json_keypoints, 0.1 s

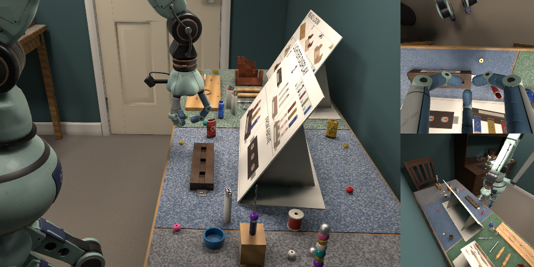R 390 -38 90, 0 -1 -100, 78 63 0, 22, tips 0 -19 132, 17 9 132, -16 10 132. Base. Camera 112 -912 548, 30 83 -47, 94 -34 0
{"arm": {"points": [390.3, -37.4, 210.2, 374.0, -51.3, 90.2, 406.5, -24.9, 90.1], "thumb": [0.0, -18.8, 132.1], "index": [16.7, 9.2, 132.5], "middle": [-16.4, 9.7, 132.3]}, "base": [0.0, 0.0, 0.000]}

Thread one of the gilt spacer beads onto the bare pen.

{"arm": {"points": [390.2, -3.2, 189.2, 374.2, -16.0, 69.1, 406.5, 10.3, 69.2], "thumb": [0.0, -18.9, 132.1], "index": [16.2, 9.1, 132.3], "middle": [-15.8, 9.1, 132.2]}}
